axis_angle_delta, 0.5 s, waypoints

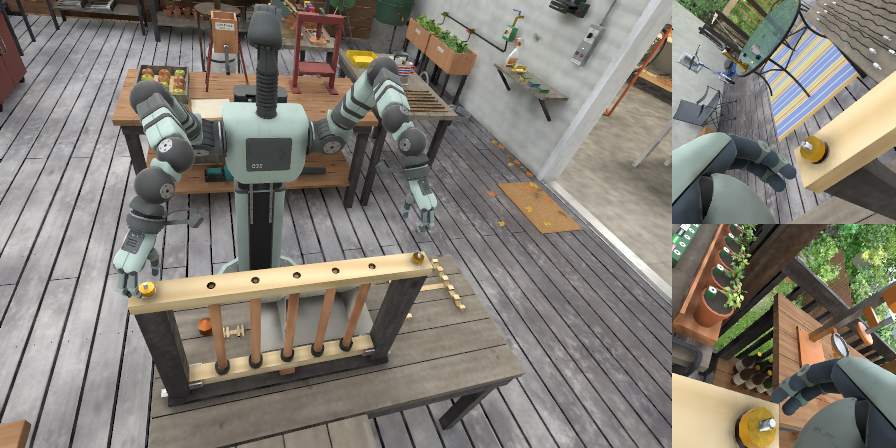R 617 -316 1172, -1 0 -100, 84 -55 0, 44, tips 13 11 104, 20 67 105, 5 68 105, -8 34 53. L 545 316 1208, 0 1 -100, -96 -28 0, 44, tips 13 -11 104, 20 -68 105, 5 -68 105, -8 -34 55. Base. Camera 1132 -149 1814, -67 29 -68, 26 95 15

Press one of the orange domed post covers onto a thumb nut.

right position: -8.2 0.0 1.5; rotation: 0.89 -0.25 0.37 5.5; gripper: 4.5; thumb: 0.0 0.0 0.0; index: -0.1 0.1 0.0; middle: 0.0 0.0 0.0; ring: 0.0 0.0 0.2
left position: -0.6 0.1 0.0; rotation: -0.38 0.91 0.17 0.2; gripper: 4.4; thumb: 0.0 0.0 0.0; index: 0.0 0.0 0.0; middle: 0.0 0.0 0.0; ring: 0.0 0.0 0.0
